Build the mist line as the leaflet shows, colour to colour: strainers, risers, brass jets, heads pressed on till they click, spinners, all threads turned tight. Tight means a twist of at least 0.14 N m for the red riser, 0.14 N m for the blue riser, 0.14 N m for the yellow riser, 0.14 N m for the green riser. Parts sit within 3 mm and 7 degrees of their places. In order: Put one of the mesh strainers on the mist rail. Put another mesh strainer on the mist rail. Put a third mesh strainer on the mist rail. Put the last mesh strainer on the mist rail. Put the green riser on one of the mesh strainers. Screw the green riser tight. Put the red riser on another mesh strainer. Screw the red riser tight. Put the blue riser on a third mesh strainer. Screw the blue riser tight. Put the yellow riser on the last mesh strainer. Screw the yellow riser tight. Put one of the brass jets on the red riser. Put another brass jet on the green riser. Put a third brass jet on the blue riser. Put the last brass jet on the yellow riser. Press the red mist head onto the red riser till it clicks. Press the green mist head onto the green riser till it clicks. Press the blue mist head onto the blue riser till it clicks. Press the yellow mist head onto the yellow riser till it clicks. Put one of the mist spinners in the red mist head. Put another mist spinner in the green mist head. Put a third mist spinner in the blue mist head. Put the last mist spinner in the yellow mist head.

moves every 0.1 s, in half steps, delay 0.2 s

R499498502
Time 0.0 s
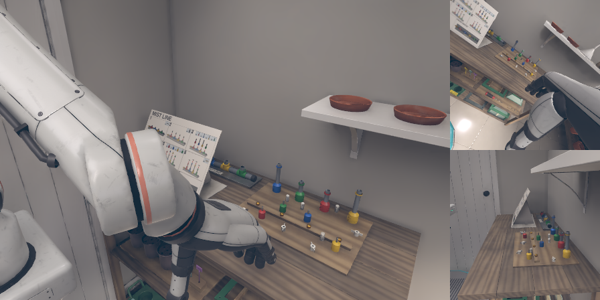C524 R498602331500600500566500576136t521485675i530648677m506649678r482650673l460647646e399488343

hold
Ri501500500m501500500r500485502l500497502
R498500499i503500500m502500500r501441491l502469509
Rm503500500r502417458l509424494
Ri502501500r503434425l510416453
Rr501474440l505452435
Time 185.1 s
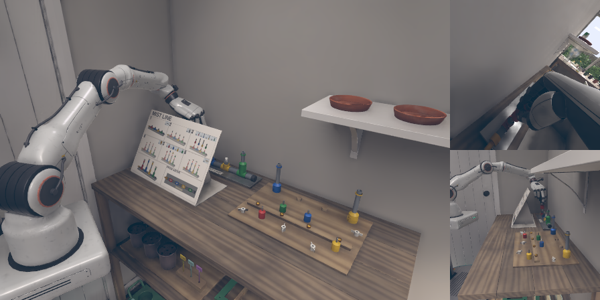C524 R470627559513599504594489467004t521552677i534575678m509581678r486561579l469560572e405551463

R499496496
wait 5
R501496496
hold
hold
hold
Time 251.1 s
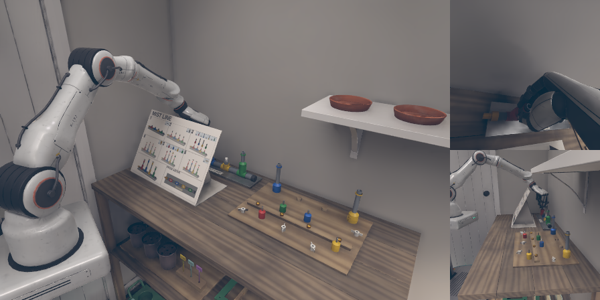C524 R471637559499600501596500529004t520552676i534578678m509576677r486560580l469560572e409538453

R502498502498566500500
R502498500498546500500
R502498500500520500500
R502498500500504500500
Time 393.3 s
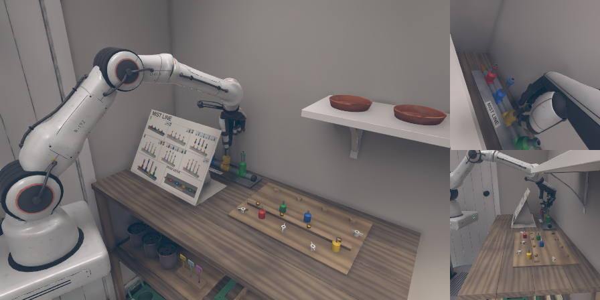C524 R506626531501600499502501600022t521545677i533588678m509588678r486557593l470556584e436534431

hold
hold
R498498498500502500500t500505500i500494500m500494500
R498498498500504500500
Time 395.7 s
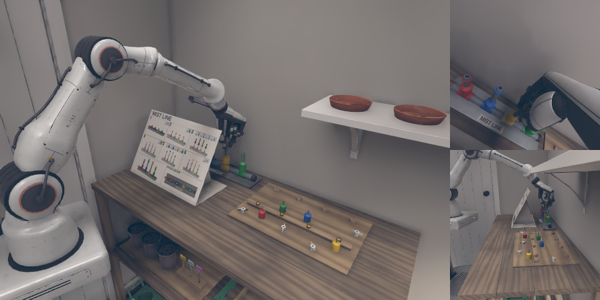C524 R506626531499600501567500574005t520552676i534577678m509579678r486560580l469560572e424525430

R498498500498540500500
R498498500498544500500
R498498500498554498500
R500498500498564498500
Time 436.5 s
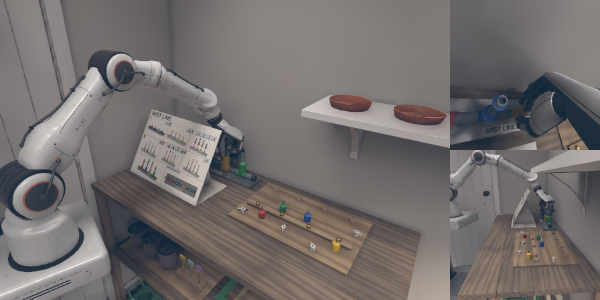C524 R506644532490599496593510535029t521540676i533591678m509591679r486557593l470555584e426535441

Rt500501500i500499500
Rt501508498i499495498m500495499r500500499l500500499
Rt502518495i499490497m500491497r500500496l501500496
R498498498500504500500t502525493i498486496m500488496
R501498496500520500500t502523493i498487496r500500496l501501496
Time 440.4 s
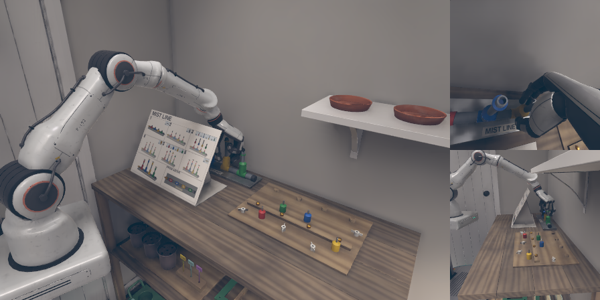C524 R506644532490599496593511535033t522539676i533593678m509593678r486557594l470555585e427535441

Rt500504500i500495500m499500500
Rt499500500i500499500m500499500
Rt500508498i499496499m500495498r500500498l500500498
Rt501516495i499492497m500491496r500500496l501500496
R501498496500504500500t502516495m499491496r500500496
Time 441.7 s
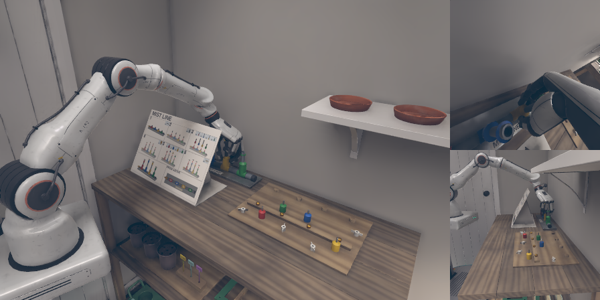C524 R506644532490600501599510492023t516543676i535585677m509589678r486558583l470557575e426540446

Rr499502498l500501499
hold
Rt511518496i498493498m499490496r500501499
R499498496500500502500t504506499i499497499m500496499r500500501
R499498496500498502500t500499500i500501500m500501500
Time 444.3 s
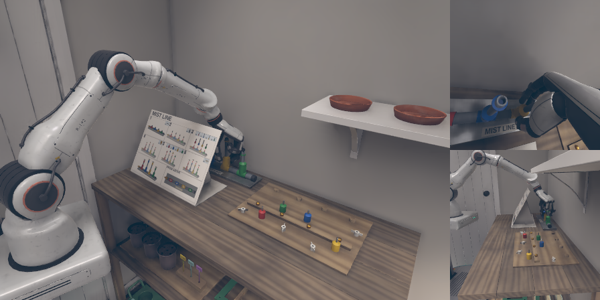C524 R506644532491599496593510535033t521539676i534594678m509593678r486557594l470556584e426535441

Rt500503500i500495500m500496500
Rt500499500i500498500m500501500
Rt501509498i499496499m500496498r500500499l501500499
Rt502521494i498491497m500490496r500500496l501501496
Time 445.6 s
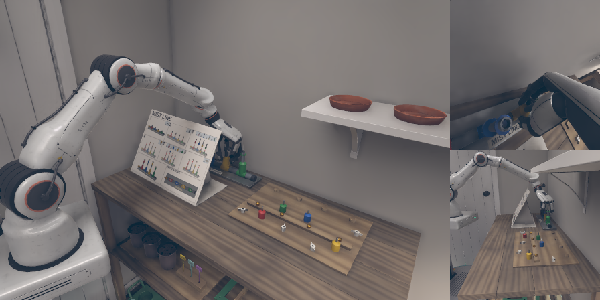C524 R506644532490600501599510496023t514544675i534586677m509590678r486558583l470558575e426539446

Rt514526492r500502498l500501498
hold
Rt516526492r499502498
Rt513520494i498492497m499489495r499501499
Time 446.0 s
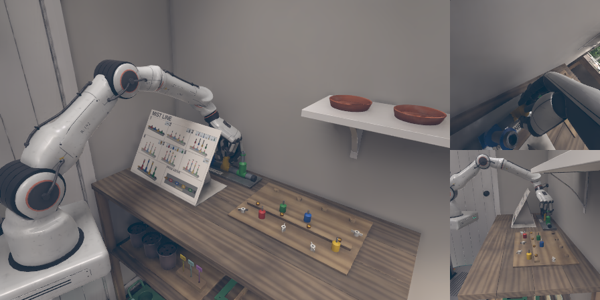C524 R506644532490600501598510485022t514544675i534586677m509590678r486560580l469560572e426542448

Rt504507499i499497499m500496499r500499500
R499496496500500500500t500499500i500501500m500501500
R499496496500498500500t500499500i500501500m500501500
R499496496500498502500t500499500i500502500m500502500
R500498498500498502500t500498500i500502500m500502500
R500494498500496500500t501494500i499507500m500505500r500500502l500499502
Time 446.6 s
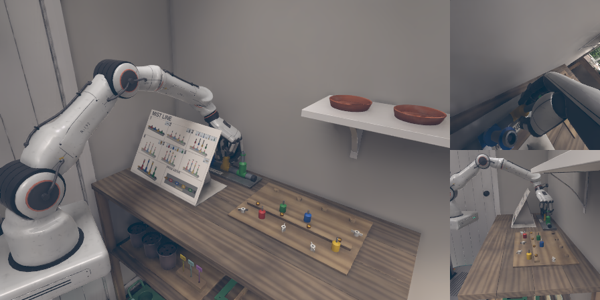C524 R506644532490600501599510486026t513542675i535588677m509591678r486559580l469560572e426541448

R498476498t505492500i499509500m500506500r500500505
R498456498t506495501r500499505l501497507
R498444498t505498501r500498509l501499504
R498444498t503500501i500501501l501498507
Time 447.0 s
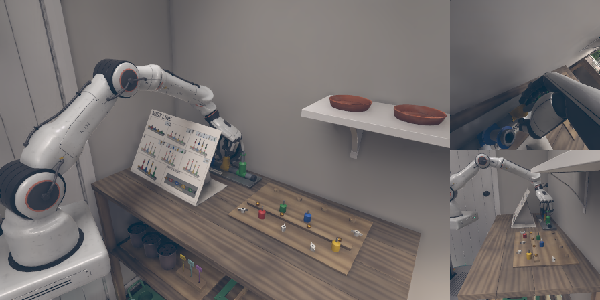C524 R506642532490600501599510488038t515536676i534595677m509596678r486559583l469559574e426541447

R498444498r500499506l501499506
R500444498l501498504
R500444498l500500502
R498444498t501500500l500500501
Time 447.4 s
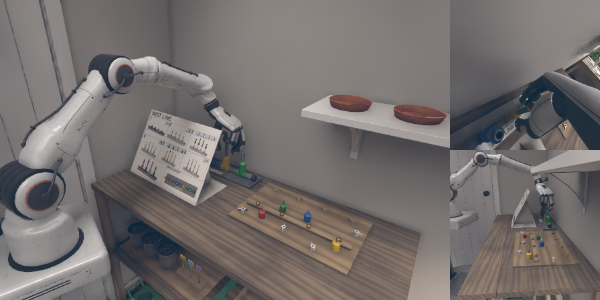C524 R506630532490600501599510488043t520534677i534598678m509598678r486557592l470556582e424537445

R500444498
R504448491
R522468464500494500500
R542488435500486498500
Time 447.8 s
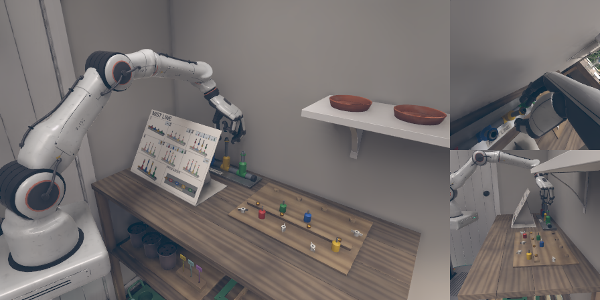C524 R506617532490600501599510488043t521534677i534598678m509598678r486557593l470555584e423535443

R557506416500484498500
R560514411500482498500r499500501
R560520409500482498500
R558520410501482496500
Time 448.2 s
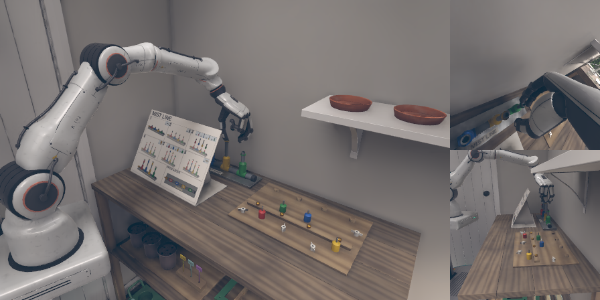C524 R516616518491600500600509498043t521534677i534598678m509598678r486557593l470555585e425527433

R558522412501484496500
R558526410501484496500
R558530412501482496500
R557534416501484496500
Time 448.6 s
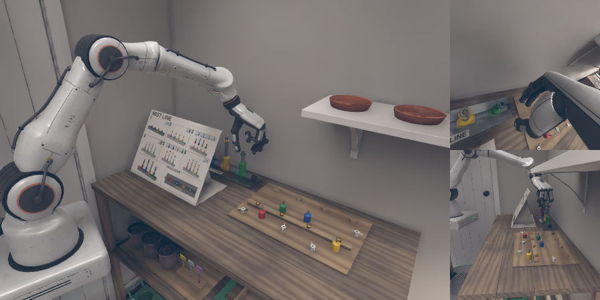C524 R529621499493600499599507512043t521534677i534598678m509598678r486556594l470555585e428524423

R554542418501484496500
R548550426500486498500
R534548448500492498500
R516544471500496498500
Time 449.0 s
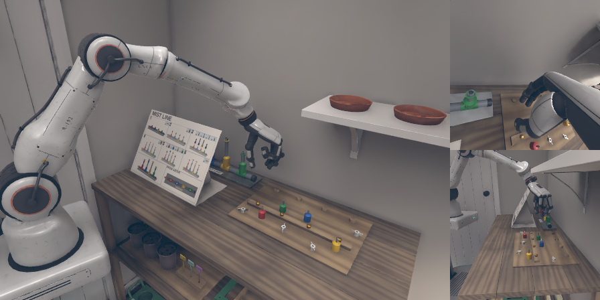C524 R540628483494600498597506523043t521534677i534598678m509598678r486556594l470555585e432524417

R504526489
R501506496500500498500
hold
hold
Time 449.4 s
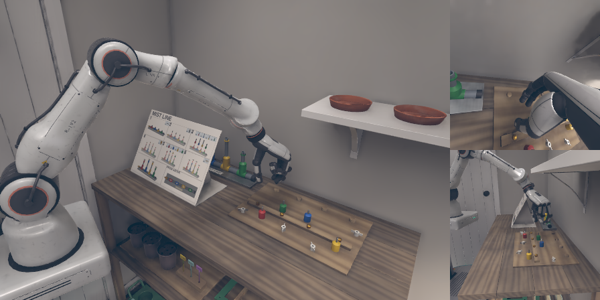C524 R545637475495600499596505528043t521534677i534598678m509598678r486556594l470555585e436526416

hold
Rt500495501i499508502m499494497
Rt499480503i496524503m498476480
Rt500465502i495537501m498468457
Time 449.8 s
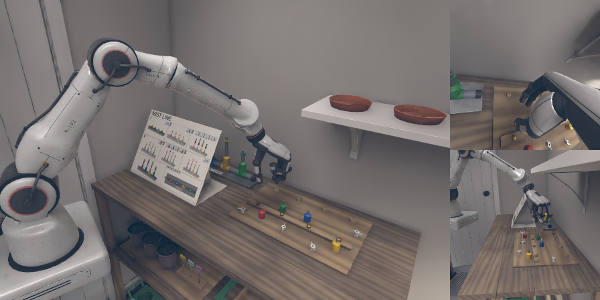C524 R545637475495600499596505528043t521534677i534598679m509598678r486556594l470555585e436526416

Rt501461498i493537496m500474444
Rt501472495i492524494m501490454
Rm502497479
Ri497504499m501499492
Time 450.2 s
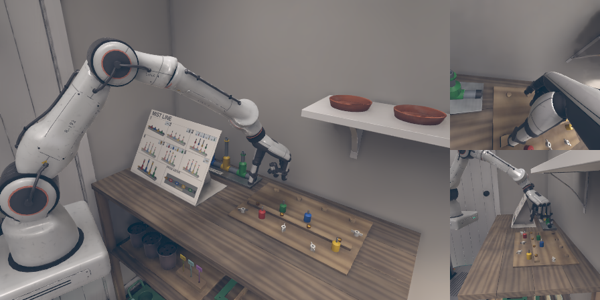C524 R545637475495600499596505528087t522494678i527642679m508562622r486556594l470555585e436526416

Ri499501500m500500496
Rt500499500
hold
hold
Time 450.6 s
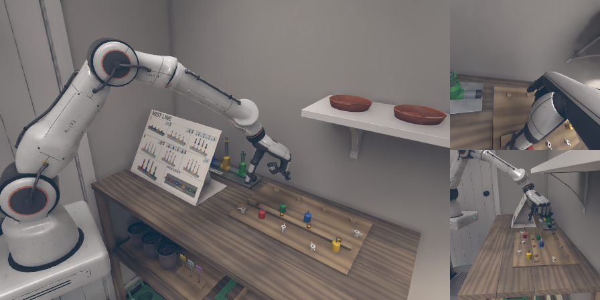C524 R545637475495600499596505528099t522485675i522649676m509561606r486556594l470555585e436526416

hold
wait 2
R501494494t500501500i500494501
R504490491500498500500t500506501i500487502
R509488486500496498500t500511501i500484501
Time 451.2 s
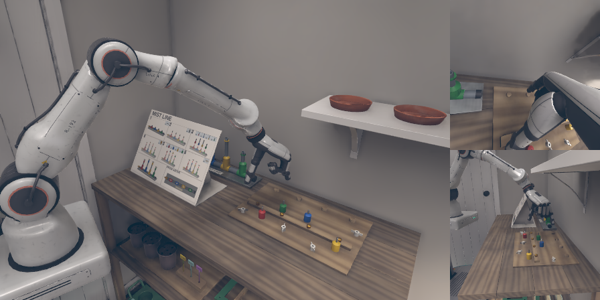C524 R545637475495600499596505528099t522484675i522648676m508562606r486556594l470555585e436526416

R512490480500494498500t500515501i500486501
R516492475500494500500t499513500i499488500
R519494469500494500500t499512500i499488500
R519496467502494498500t500512500i500489500
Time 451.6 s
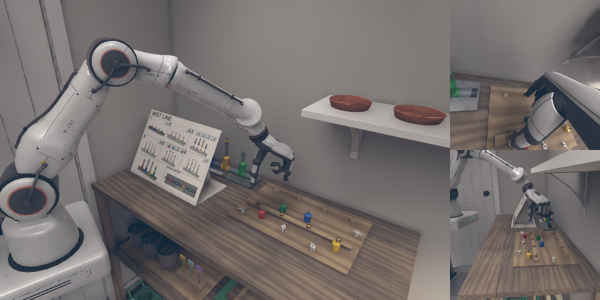C524 R547636472496600498595504531074t522499677i522628678m508562606r486556594l470555585e437525414

R521496468502494498500t500512500i500489496
R522498466500492498500t500511500i500488488
R522500466500492500500t500509497i501488481
R522500466500494500500t500509491i502489484
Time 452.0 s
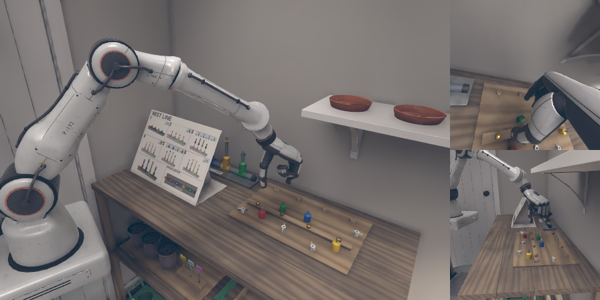C524 R553635464497600499593503537048t521516677i521609672m508562606r486556594l470555585e439526410

R522500466500494498500t501510482i502490491
R522500466500492498500t501506486i502490497
R522500466500492498500t501505489i501490500
R522500466502492498500t502508494i501494500
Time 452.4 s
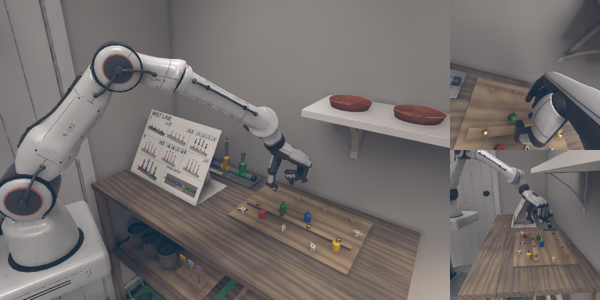C524 R557636458497600498591503541029t522528663i524596657m508562606r486556594l470555585e442527408

R520502465502494498500t502511496i501495500
R519502467500494498500t501509499i500495500
R522502466500494500500t500507500i500496500
R522502466500492500500t500508500
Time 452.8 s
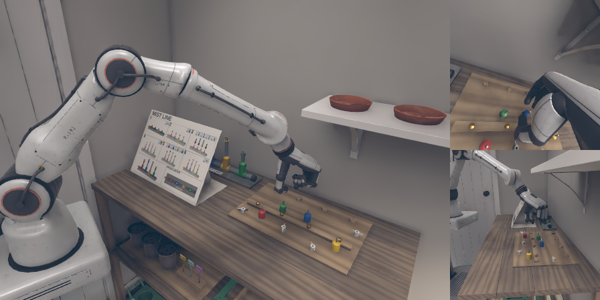C524 R562636450498600499589502546015t524539655i525588657m509561605r486556594l470555585e445529405

R522504466500492498500t500501499i501495498m500500499r500501499l500500499
R519506467500494498500t500499500i500499500m500501500r500501500l501500500
R521506468500494498500t500503500
R519508467502492498500t501506498i501496498m500500499r500500499l501500499
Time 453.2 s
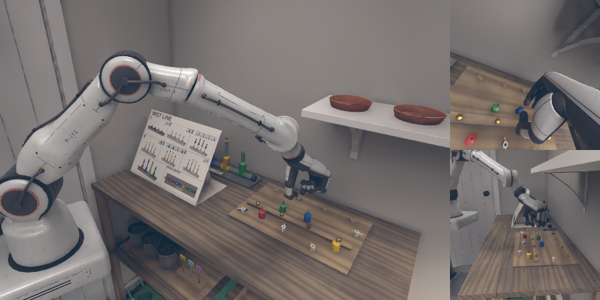C524 R568638442499600499585502552007t524544654i526584656m509561605r486557593l470555584e449532401

R519508467502492498500t500502500i500501500m500500501r501500500l500500501
R519510469500494500500t500501500m500500501l500500501
R519514469500494500500t500500501i499502501r500500501
R516518473500494498500
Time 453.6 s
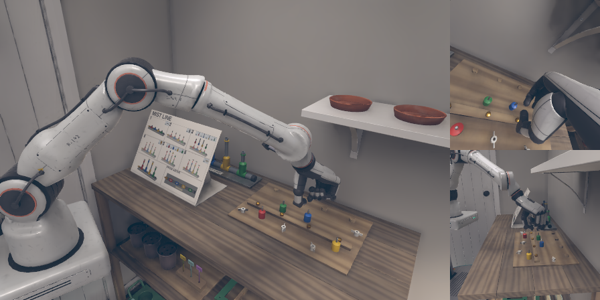C524 R573640435499600499582501557004t525548654i526585656m509562605r486557594l470555585e454536398

R516522473500496498500l500500499
R512524482500496498500
R507526487
R501524494
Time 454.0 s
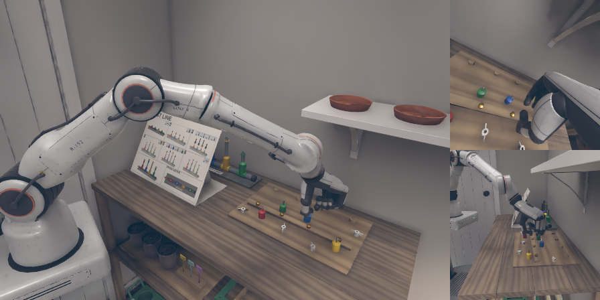C524 R577645430500600500580500560004t525548655i525585657m509562605r486557594l470555585e458540396

R498518498
R498514500
R498510500
R498504500
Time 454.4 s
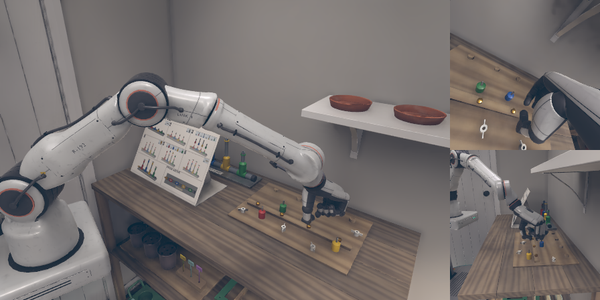C524 R577650429500600500580500560004t525548655i525585657m509562605r486557594l470555584e459542395

hold
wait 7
R496498501
hold
hold
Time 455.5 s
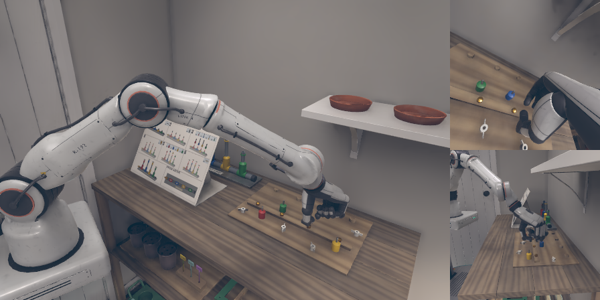C524 R577651429500600500580500560004t525548655i525585657m509562605r486557594l470555584e459543395

hold
R492520509
R487540514
R487544514
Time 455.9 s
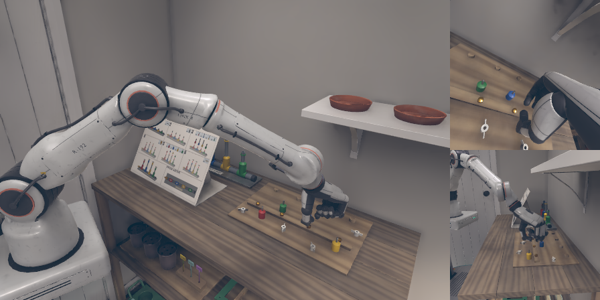C524 R576652430500600500580500560004t525548655i525585657m509562605r486557594l470555584e460543396

R492528507
R496514501m499500500
R498504500i501500500
R498498500502500500500
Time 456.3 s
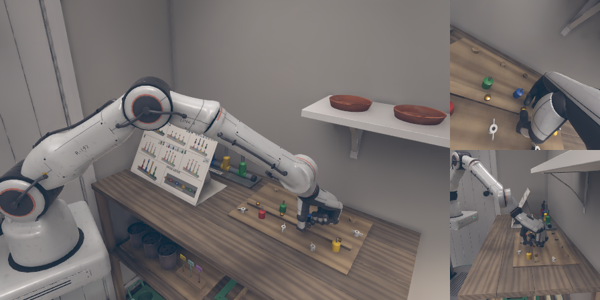C524 R575660432500600499580500560004t525548655i525585657m509562605r486557594l470555584e461545397

hold
hold
Rt500503500i500497500
Rt500505500i500495500
Ri500495500m501500500
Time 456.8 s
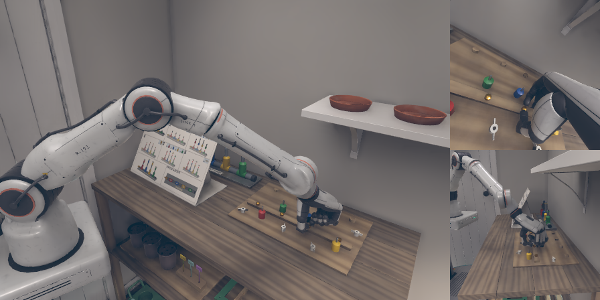C524 R575660432500600500580500560004t525548655i526585657m508562605r486557594l470555584e461545397

Rt500499500i499499500
Rt500501498i500498498m501500499r500500499
Rt500503498i500497498m500499495r500500496l501500496
hold
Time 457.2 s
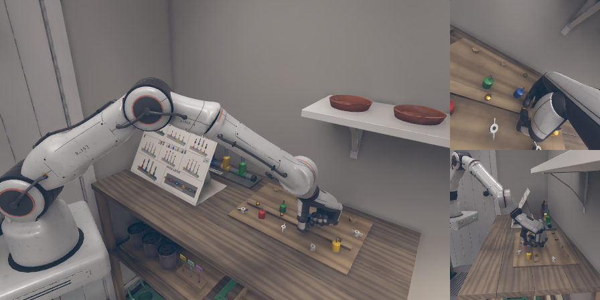C524 R575660432500600500580500560000t525550655i526582657m509562605r486557594l470555584e461545397

Ri500497499m500500495r500500496l501501496
Rt500503499m500500495r500500496l501501496
Rr500500496
Rm500500496r500501496l500501497
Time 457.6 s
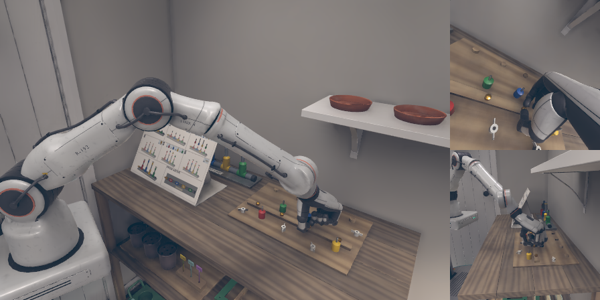C524 R575659432500600500580500560000t524551654i526581656m509561600r486557590l470556580e461545397

R498498500m500501496r500501496l500501497
R498492500
R498484500t501503499i501497499m500501498r499502498l500501498
R498478502m500501498r499502498
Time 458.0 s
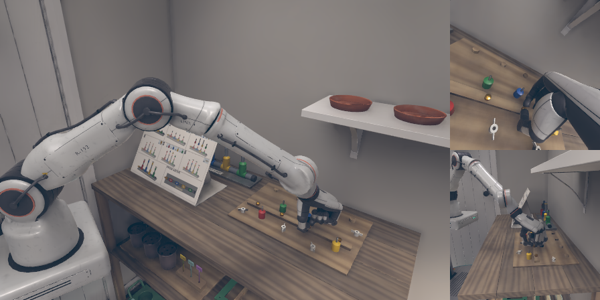C524 R575659432500600500580500560000t524552654i526580656m509562593r486558584l470557575e461545397

R495472505
R486458519500502500500r500501499
R476446538498504500500t500504499
R463442560498506500500
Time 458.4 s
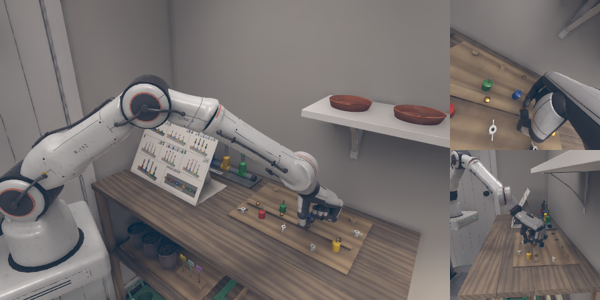C524 R574656432500600500580500560000t524552654i526580656m509563591r486559582l469558574e460543397

R454448574500508500500
R448452583500510500500
R445460584500510502500
R445464586500510502500
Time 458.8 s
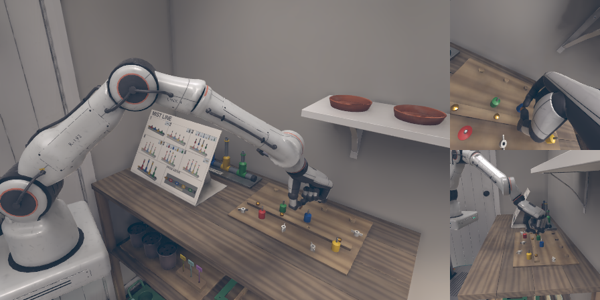C524 R566643446500600500583499555000t524552654i526580657m509563591r486560582l469558574e449532403

R447466587500510500500
R444466588500510500500
R443468586500510502500
R443470584500510502500
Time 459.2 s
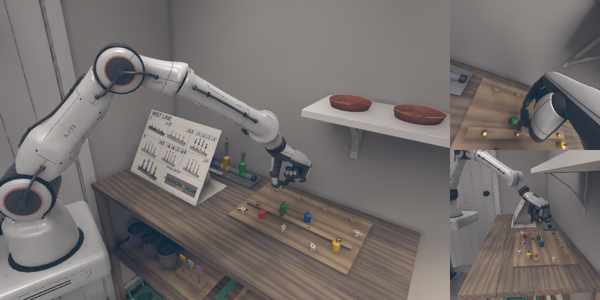C524 R554635466500600500587499549000t524552654i526580657m509563591r486560582l469558574e439526410

R441470584500510500500
R437470583500510500500
R435468582500510500500
R436470578500510502500
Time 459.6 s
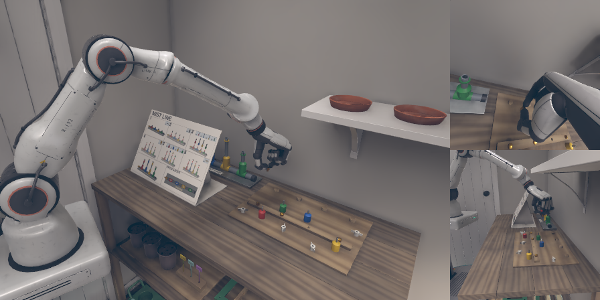C524 R544630482500600500590500543000t524552654i526580657m509563591r486560582l469558574e434524415

R434470578500510502500
R432470578500510500500
R431468575500510500500
R429470573502510502500
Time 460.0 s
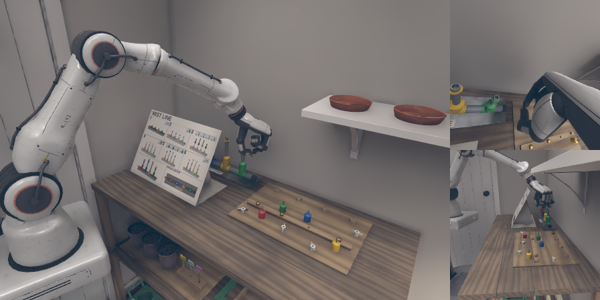C524 R528622503500600499594500534000t524552654i526580657m509563591r486560582l469558574e425522422

R425470574502510502500
R426470570500510500500
R424470568500510500500
R422470567500510502500
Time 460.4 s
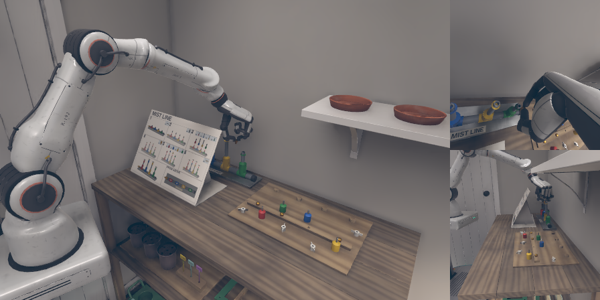C524 R514617518500600500596500527000t524552654i526580657m509563591r486560582l469558574e420522427

R423472565500510502500
R420476567500508502500
R421482565500508502500
R420488569500510500500
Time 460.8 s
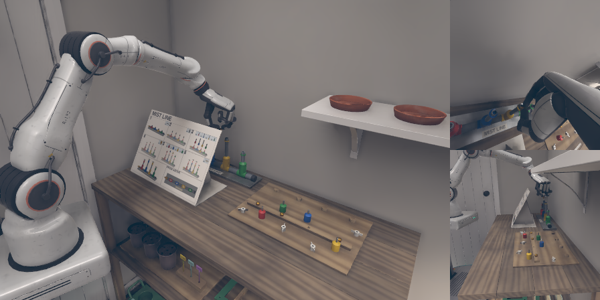C524 R495610535501600500598499518000t524552654i526580657m509563591r486560582l469558574e413524436

R420502567500510500500
R428526560500508502500
R441548549500508502500
R466556527
